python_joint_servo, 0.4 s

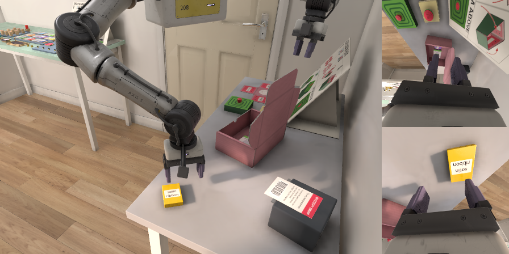R joints 67 50 -98 83 77 -63 -121, 532 -353 858, 0 0 -100, -37 -93 0, 78. L joints 71 55 -74 122 83 -81 -11, 445 198 1075, 6 -25 -97, 97 24 0, 29. Torso joints 511. Base. Camera 985 -632 1352, -70 47 -54, 55 83 0
right.servo_j([1.171, 0.873, -1.702, 1.445, 1.349, -1.106, -2.117])
right.gripper.move(0.078)
left.servo_j([1.232, 0.955, -1.300, 2.125, 1.452, -1.406, -0.195])
left.gripper.move(0.029)
torso.move(0.511)
base.move(0.000, 0.000, 0.000)

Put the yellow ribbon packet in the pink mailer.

right.servo_j([1.147, 0.862, -1.684, 1.326, 1.390, -1.084, -2.233])
